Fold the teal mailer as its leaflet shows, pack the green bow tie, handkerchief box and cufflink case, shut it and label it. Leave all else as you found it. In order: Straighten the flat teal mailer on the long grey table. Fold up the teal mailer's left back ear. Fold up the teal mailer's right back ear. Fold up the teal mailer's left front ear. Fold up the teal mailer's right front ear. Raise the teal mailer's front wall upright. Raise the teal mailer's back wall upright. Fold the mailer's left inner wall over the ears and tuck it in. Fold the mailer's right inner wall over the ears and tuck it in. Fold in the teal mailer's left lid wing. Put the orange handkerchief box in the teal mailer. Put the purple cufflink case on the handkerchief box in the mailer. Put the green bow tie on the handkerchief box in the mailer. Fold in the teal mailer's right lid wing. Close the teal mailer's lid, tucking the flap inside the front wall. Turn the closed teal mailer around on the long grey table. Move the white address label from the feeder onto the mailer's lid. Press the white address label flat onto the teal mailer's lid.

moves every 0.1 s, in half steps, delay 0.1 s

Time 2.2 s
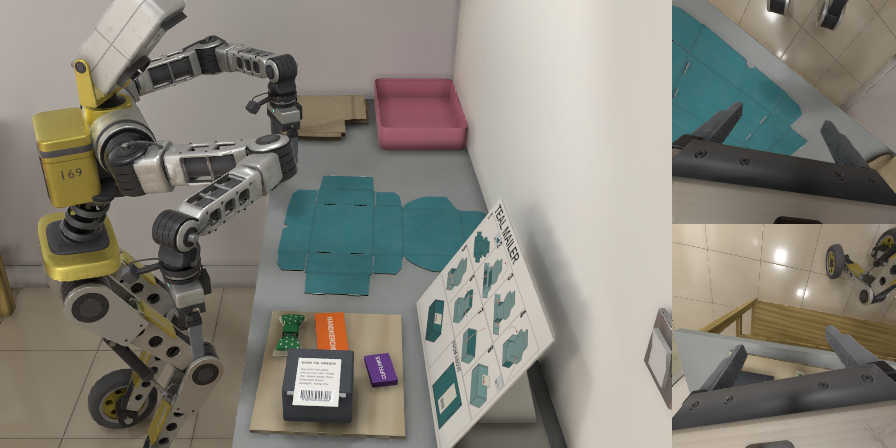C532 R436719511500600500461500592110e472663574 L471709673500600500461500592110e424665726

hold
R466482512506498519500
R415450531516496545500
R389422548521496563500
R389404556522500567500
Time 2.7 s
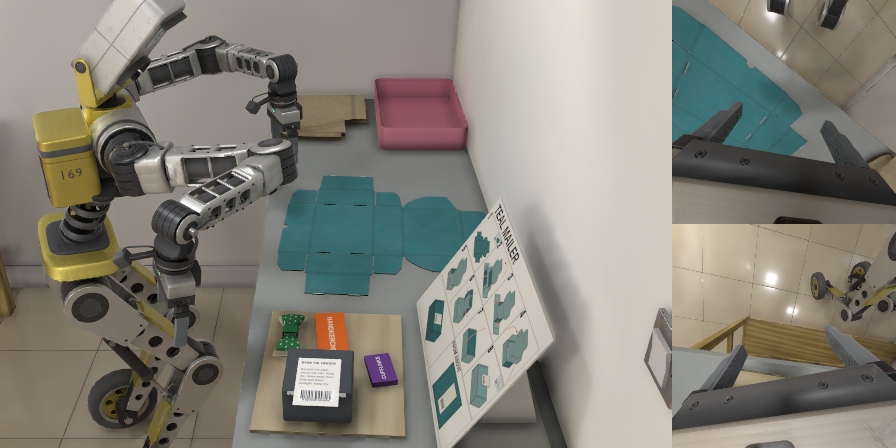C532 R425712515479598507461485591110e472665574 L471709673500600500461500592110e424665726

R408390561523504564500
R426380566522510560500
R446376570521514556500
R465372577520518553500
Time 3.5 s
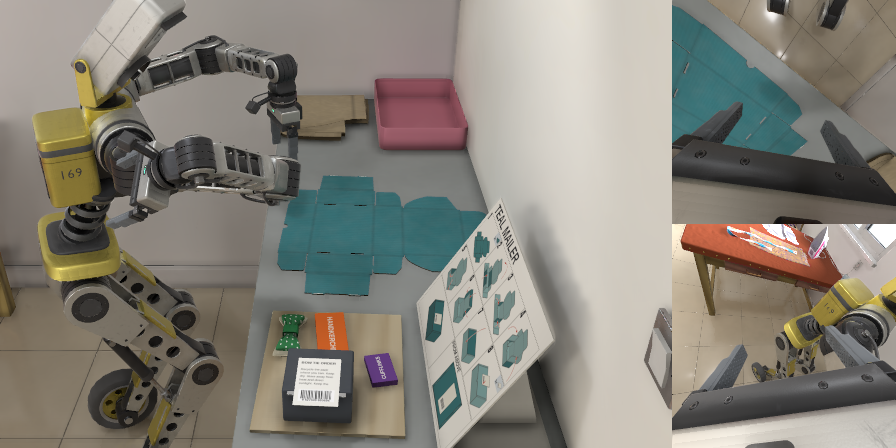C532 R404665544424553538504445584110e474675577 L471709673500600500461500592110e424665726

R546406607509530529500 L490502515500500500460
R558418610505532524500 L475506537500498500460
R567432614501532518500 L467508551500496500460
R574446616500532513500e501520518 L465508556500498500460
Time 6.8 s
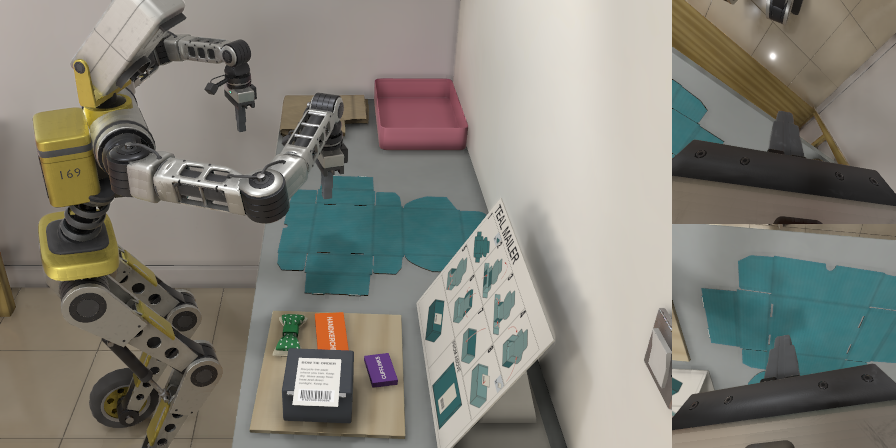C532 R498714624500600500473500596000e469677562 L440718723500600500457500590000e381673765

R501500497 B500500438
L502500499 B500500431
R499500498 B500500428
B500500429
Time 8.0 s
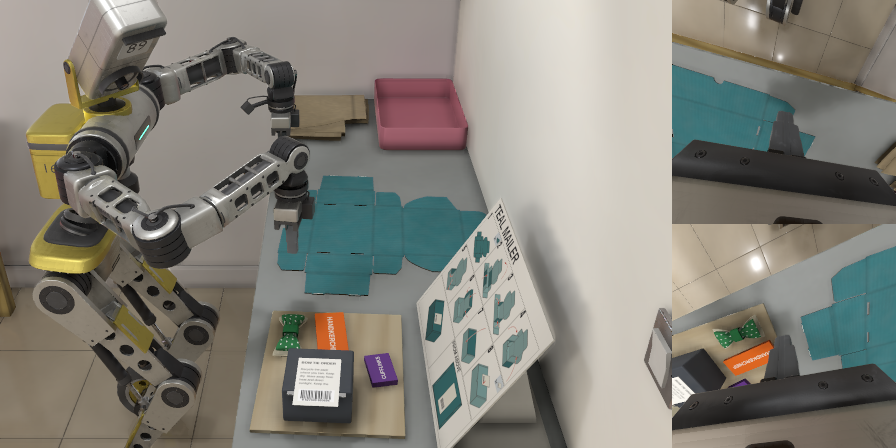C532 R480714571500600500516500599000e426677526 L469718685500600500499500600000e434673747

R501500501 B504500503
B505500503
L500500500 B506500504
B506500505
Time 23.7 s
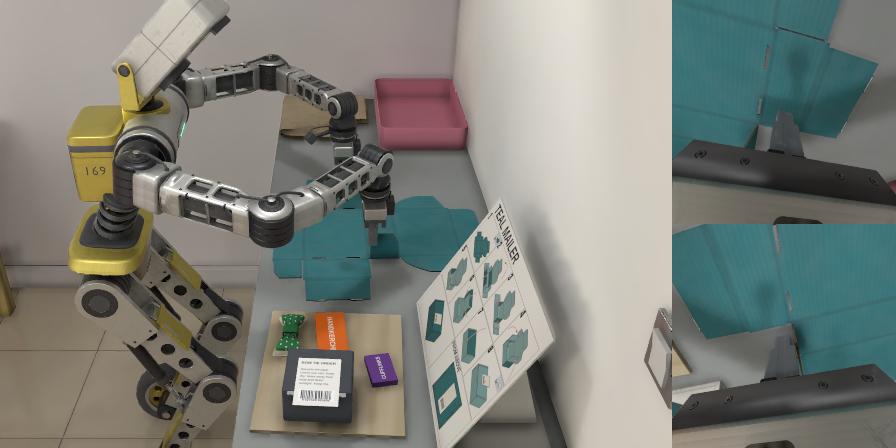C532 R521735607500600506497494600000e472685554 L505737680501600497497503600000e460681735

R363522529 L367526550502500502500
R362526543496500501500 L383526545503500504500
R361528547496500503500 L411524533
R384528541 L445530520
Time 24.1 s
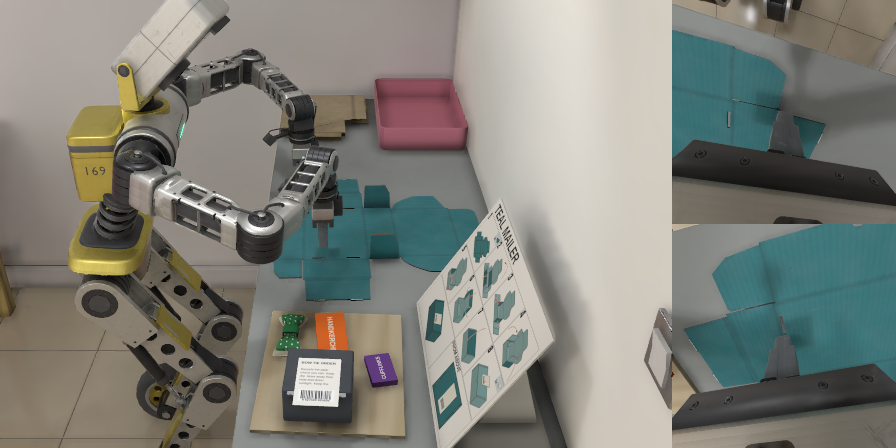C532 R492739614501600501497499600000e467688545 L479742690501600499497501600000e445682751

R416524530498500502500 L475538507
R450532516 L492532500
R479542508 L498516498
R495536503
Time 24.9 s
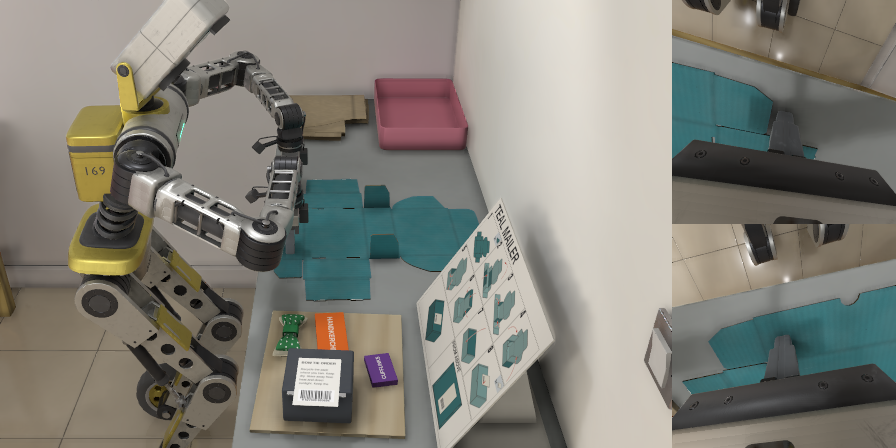C532 R476747619501600500497500600000e467694547 L474748691500600500497500600000e440685755

L505500487
L507500482500502500500
L507496482
L505478487
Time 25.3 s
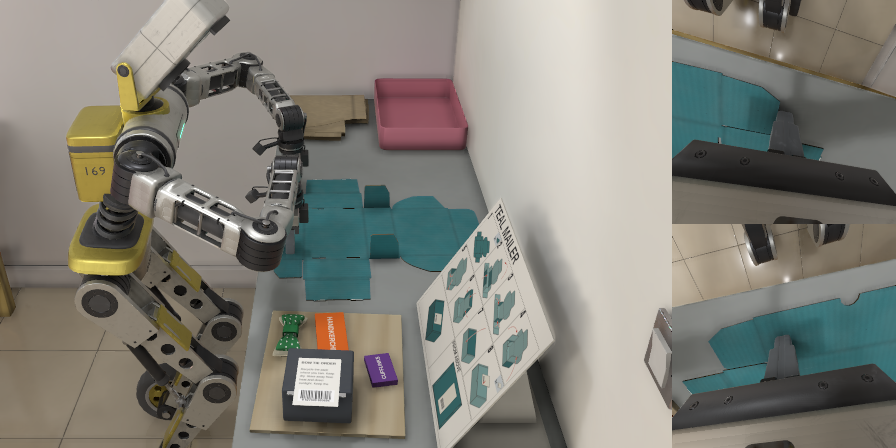C532 R476747619501600500497500600000e467694547 L475748689500600500498500600000e442685753

L505458485
L503452477
L502456469496500499500
L502466453481500498500e509488492
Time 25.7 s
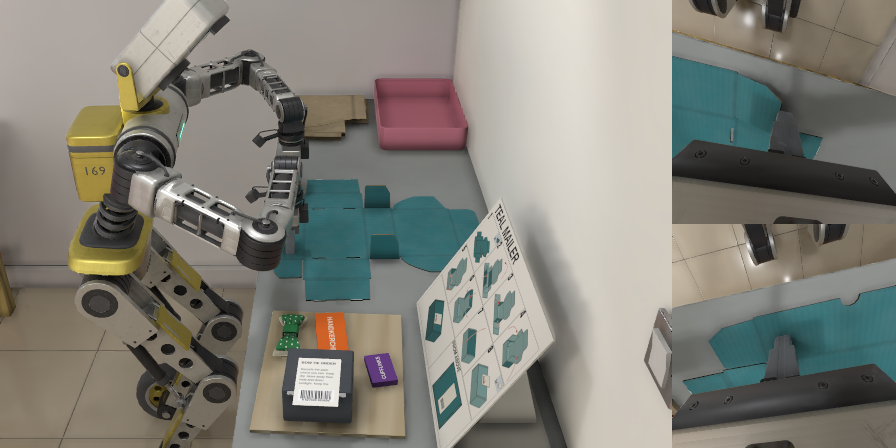C532 R476747619501600499498501600000e467694547 L475740687500600501498499600000e444683752

L503476436465500499500e496498503
L502492422455500499500e494514501
R500514502 L504502420459500498500e498524500
L503510428479500498500e524518479
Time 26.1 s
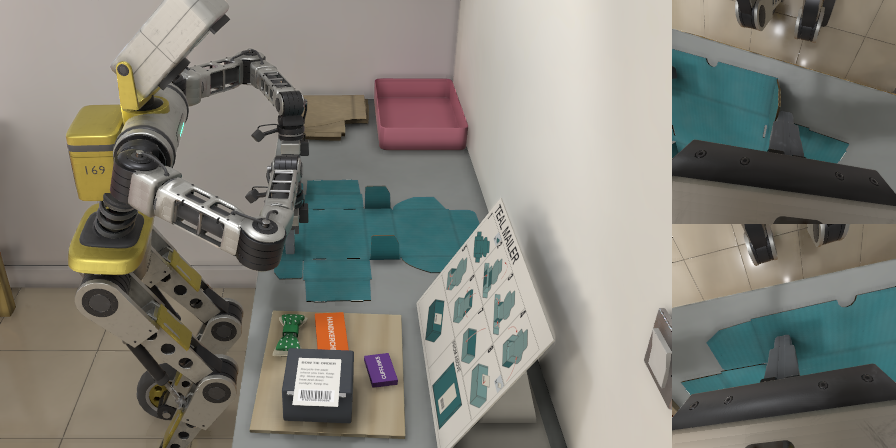C532 R476747619500600500498500600000e467694547 L475736673500597478498522597000e445683751

L503522436502500500500e551512452
L504536450513500501500e553514448
R500510500 L502542463512500500500e541516453
R501490487 L501546475510500500500e529514463
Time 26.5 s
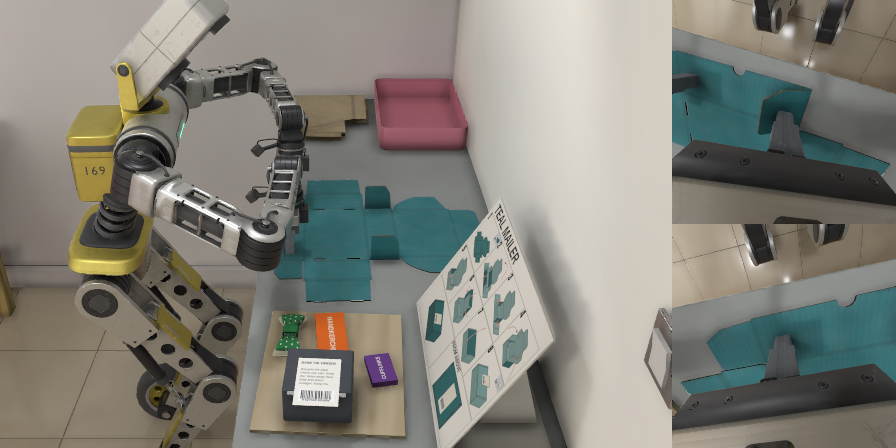C532 R476747619500600500498500600000e467694547 L476741661500598478498522598000e453686743

R502472471 L501542485508500500500
R504470442 L501524494
R504484413500502500500 L498516498
R505496389
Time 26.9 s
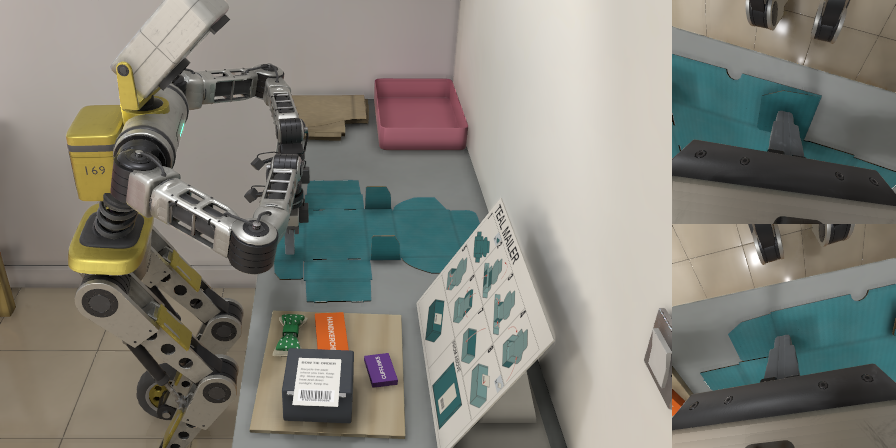C532 R476743610500600500498500600000e464691541 L476746658501598482498518598000e457688737

R502500383
R501506416
R501512457
R503524487
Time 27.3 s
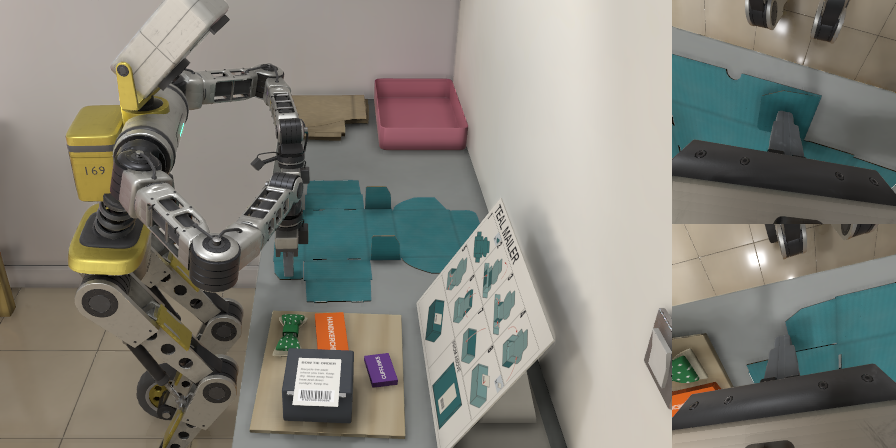C532 R477743590500600500498500600000e449688524 L476746658501598483498517598000e457688737

R502532498
R502522508
R503506514
R501500516
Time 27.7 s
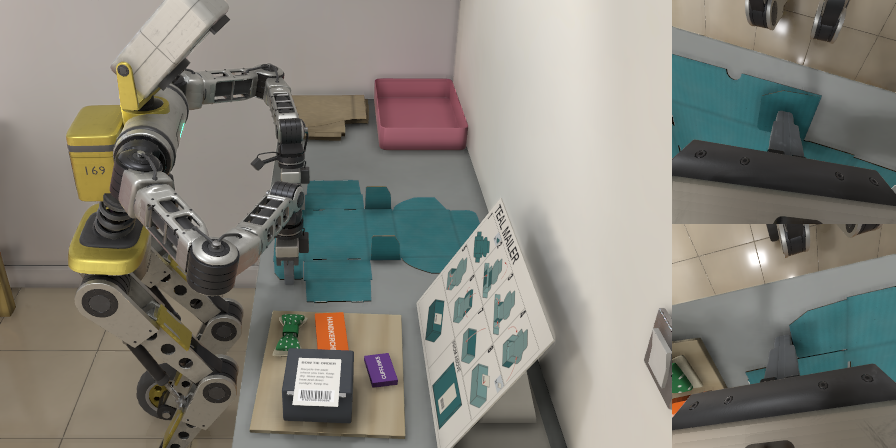C532 R477748590500600500498500600000e448690523 L476746658501598483498517598000e457688737

R501496516
R500478520
R501460524
R501452533
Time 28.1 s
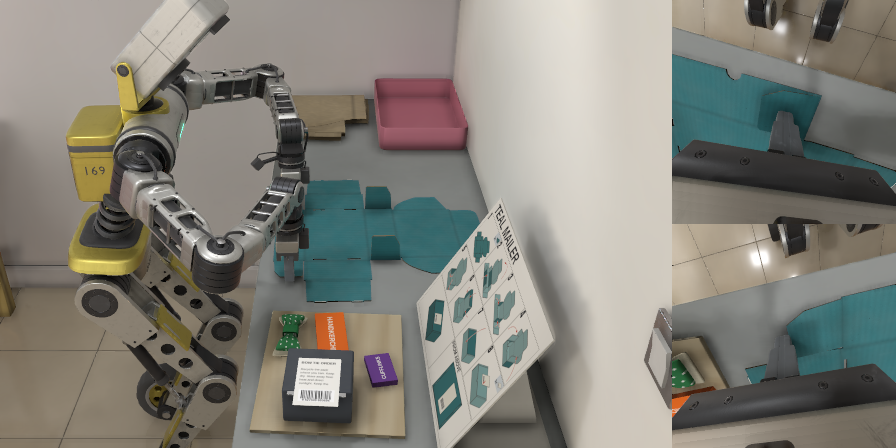C532 R477745591500600498499502600000e450690525 L476746658501599483498517599000e457688737

R500456539508498500500
R499466553522498499500
R500480569537498500500
R499496584547498500500
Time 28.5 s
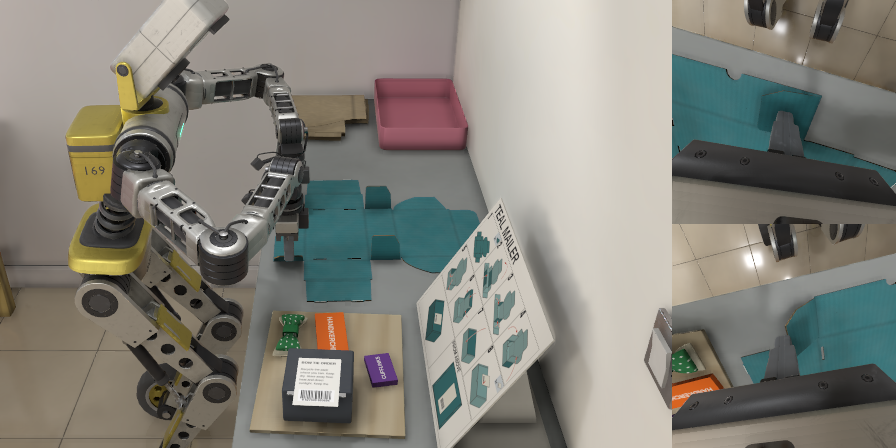C532 R477736596500600502499498600000e453687527 L476746658501599483498517599000e457688737

R500510588543498501500
R499512574522500499500
R499522564500500500500
R500534551488500500500
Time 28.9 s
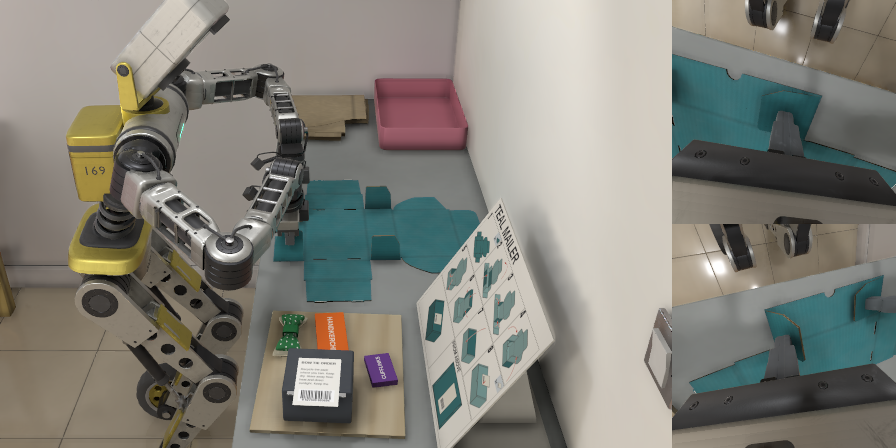C532 R476737614500596527498473596000e454691529 L476746658501599483498517598000e457688737

R500542539485500499500e539512549 L498508502
R501546524490500500500 L498478519502500502500
R500534512492500500500 L498444541504500501500
R500488490 L500434567508500500500
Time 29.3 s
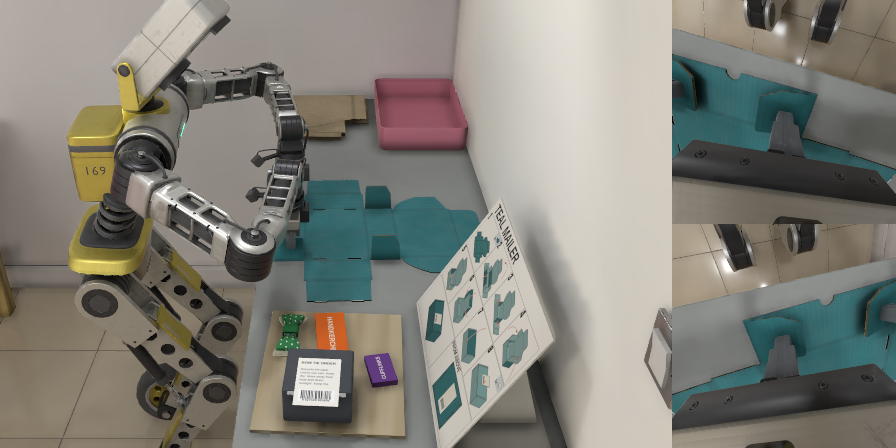C532 R476746621499598519498481598000e462695540 L476743661500599484498516599000e457687738

R499448467496500499500 L503454585514500499500
R502438440492500500500 L525482593515500501500
R503452428488500500500 L550502594510500500500
R511476443490500500500 L570516600508500500500
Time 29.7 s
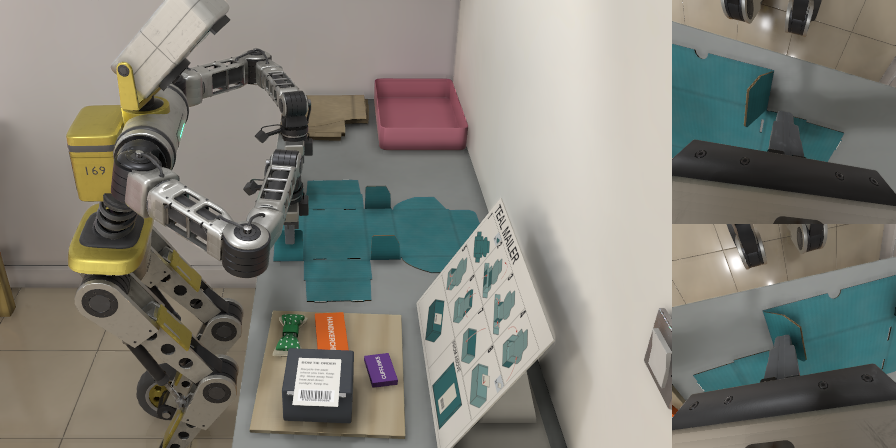C532 R476736613500599513498487599000e461690537 L479735679500600492498508600000e449681747

R520492469496500501500 L577520605506500501500
R555504491506500501500 L577520606506500501500e482496514
R589512504515500501500 L575520603508500500500
R602524530518500500500 L563522585508500498500
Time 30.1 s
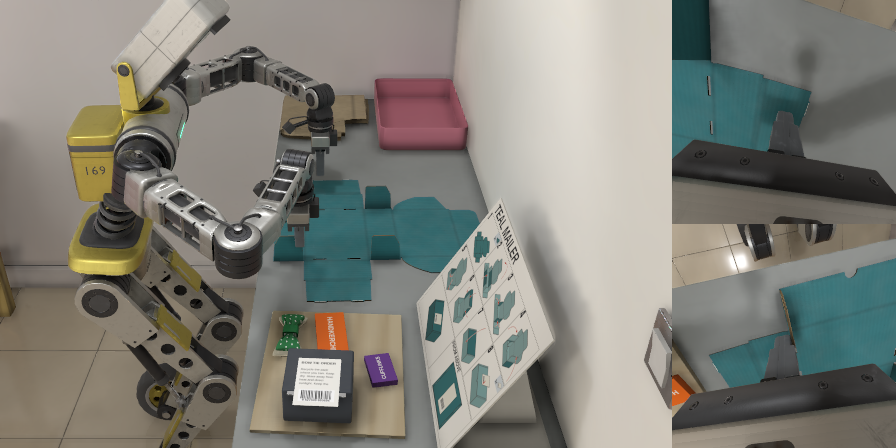C532 R485734607500599514498486599000e458688532 L495739701500600497498503600000e443681752

R601532555520500500500 L548528562
R591532563520500500500 L527540533
R577532557516500499500 L510546510502500500500
R551534538510500498500 L502530500
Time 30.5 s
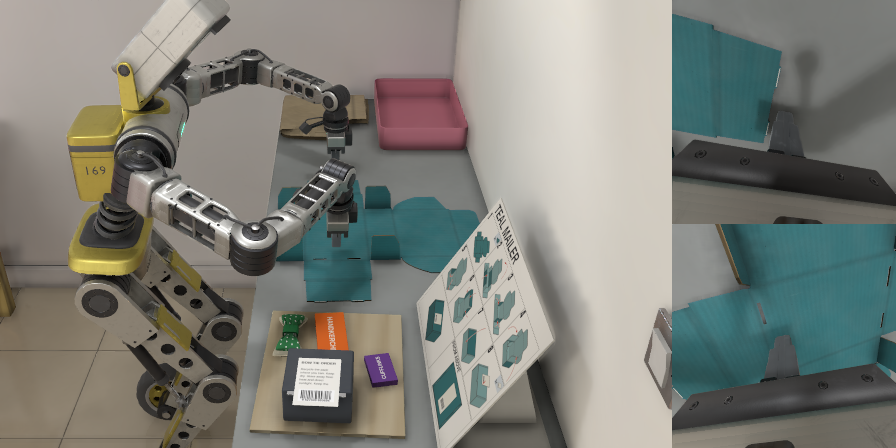C532 R503740616499597526498474597000e464692541 L504744712500600499498501600000e444683752

R525540521506500499500 L500512500
R508548509
R501550504
R500542500
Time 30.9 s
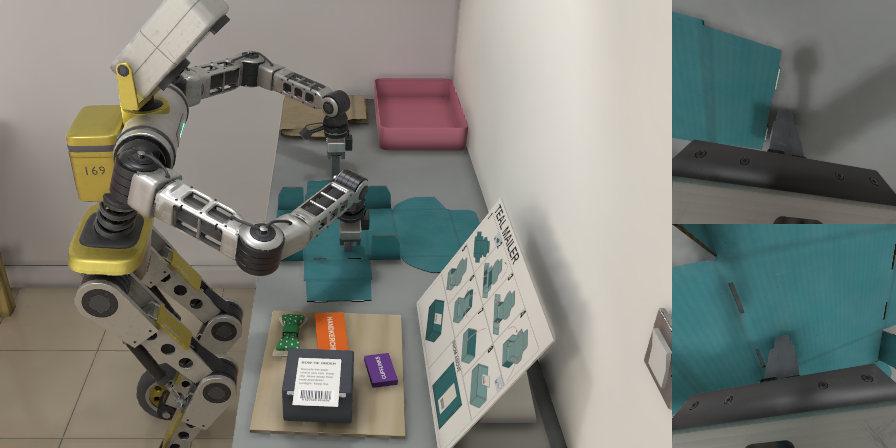C532 R510747621499595532498468595000e466696547 L504748712500600500498500600000e444684752

hold
hold
L504502499
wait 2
L506502499
L508502498
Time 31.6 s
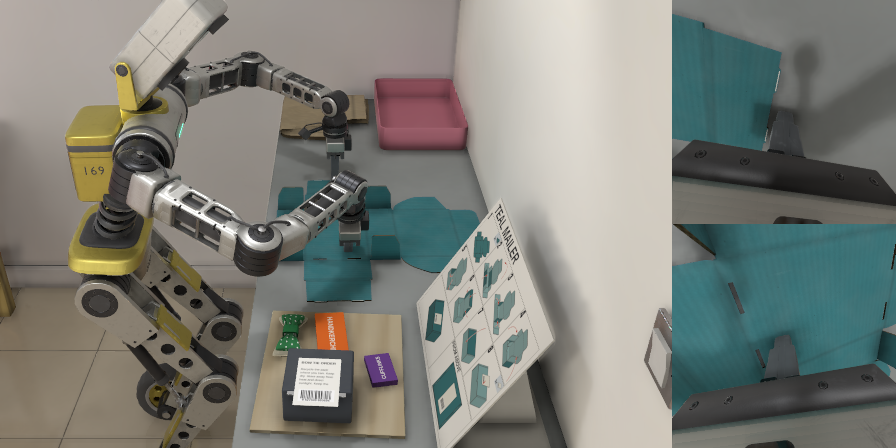C532 R510747621500595532498468595000e466697547 L503748712500600500498500600000e444684752

hold
hold
hold
L505502493
L505502487
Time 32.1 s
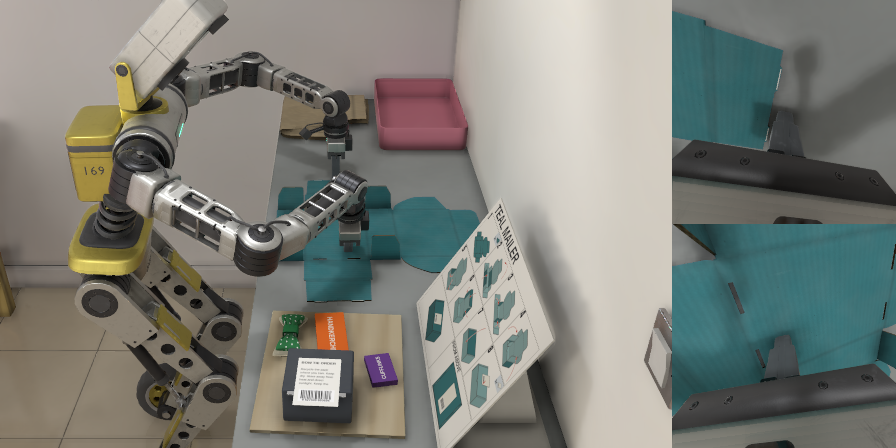C532 R510747621500595532498468595000e466697547 L504748712500600500498500600000e444684751

L507500482
L507498482
L505486485
L505472485
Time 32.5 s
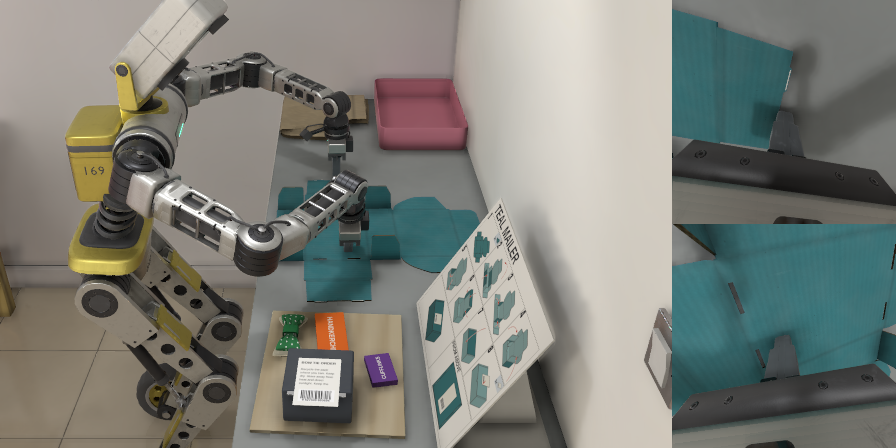C532 R510747621500595532498468595000e466697547 L504747709500600500497500600000e446684750

L506462478
L506460470
L507462464e514482489
L498466462496498501500e511482492
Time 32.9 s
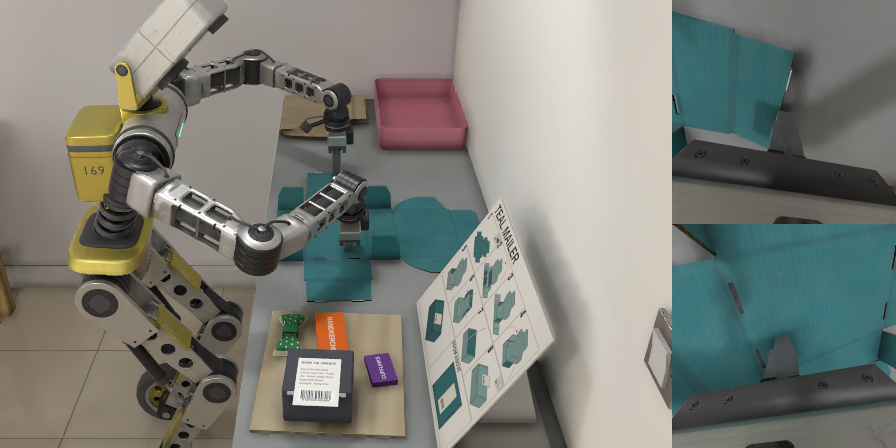C532 R510747621500595532498468595000e466697547 L504740707500600501497499600000e447682749

L465472479496478501500e483484516
L424476497496454501500
L411476484498440498500
L418474452498434498500
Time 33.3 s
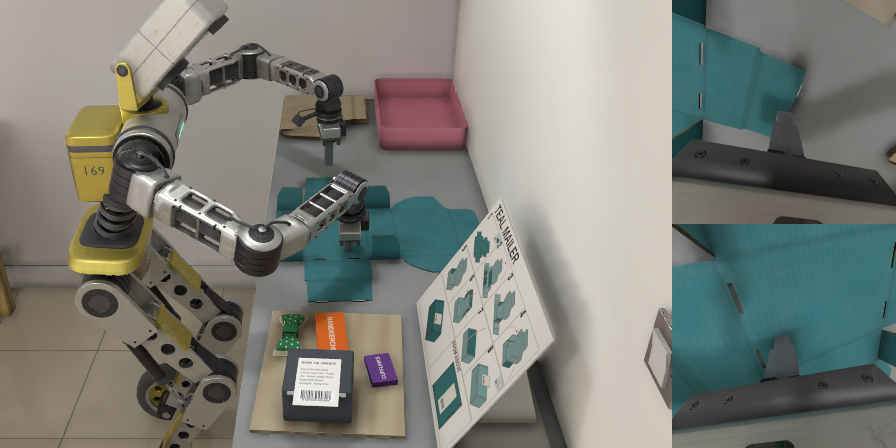C532 R510747621500595532497468595000e466697547 L496733703501600500481500598000e444678752

L421476427498430498500
L425478415498426498540
L443484402498426498540e548484464
L463490389498426498540
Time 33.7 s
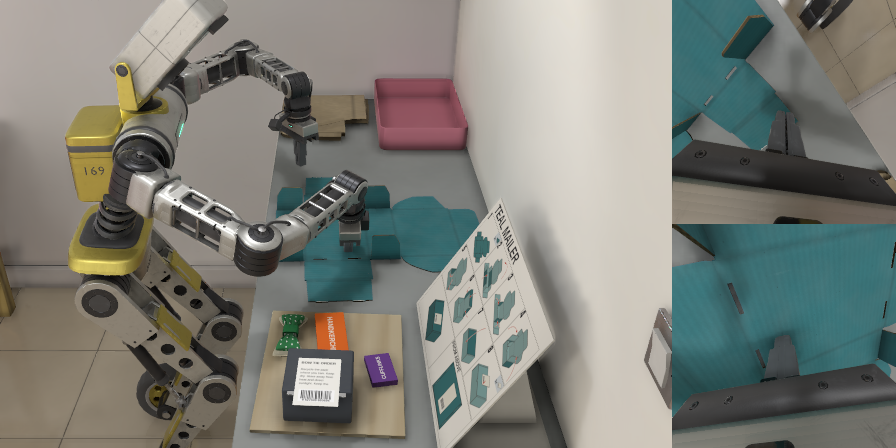C532 R510747621500595532497468595000e466697547 L479727690504600500436503577016e443677753

L479496380496426499540
L490500384496430499500
L497504419496450501500
L501510457498472500500
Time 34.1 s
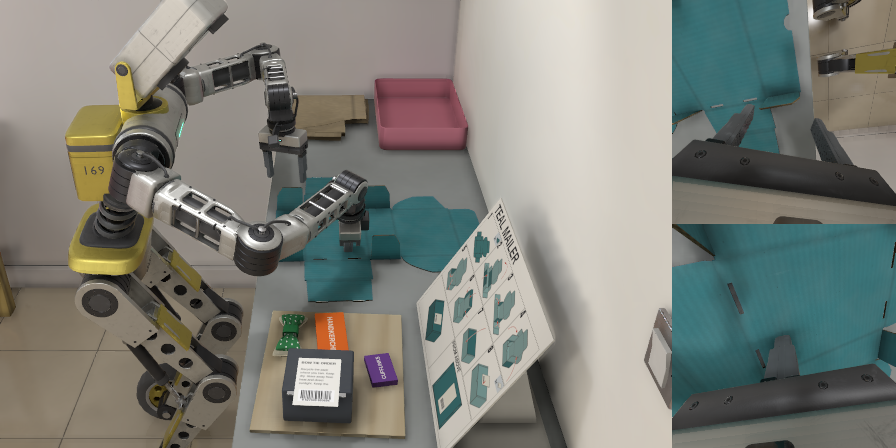C532 R510747621500595532497468595000e466697547 L473725668505600500408505540080e459674737

L503514477498482500500
L504516479498486500500
L503514475500490500500e514564470
L505514476500488500500e508632461
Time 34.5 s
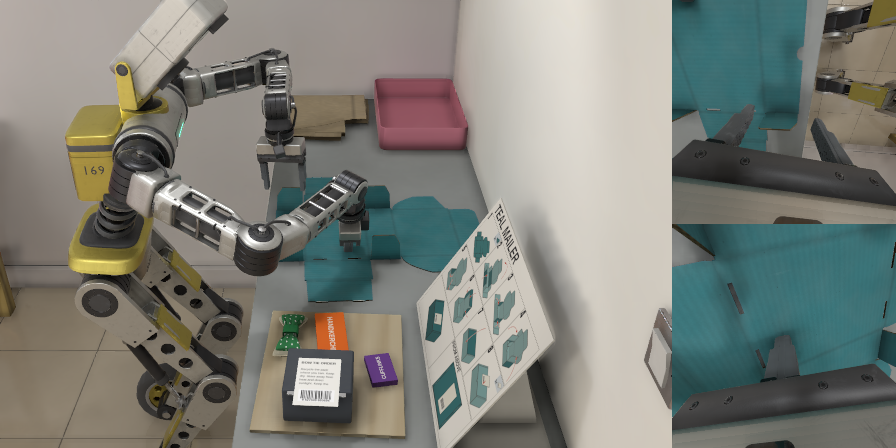C532 R510747621500595532497468595000e466697547 L472727658506600500402506518080e463675730

L508530480498484500500e490670451
L509550484498480500500e474652446
L510562481498480502500e470614455
L510564480500484500500e471578469
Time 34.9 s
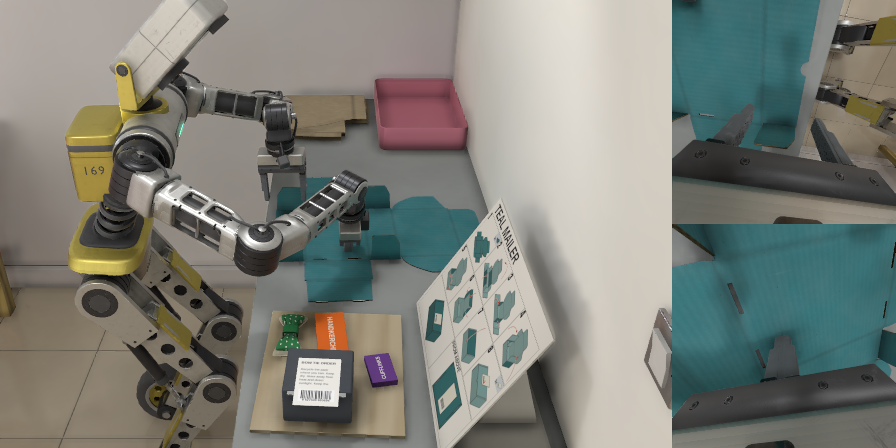C532 R510747621500595532497468595000e466697547 L472733653506600500400506507080e462705720

L507564486500490498500e475548487
L507560494
L515538501
L518514500
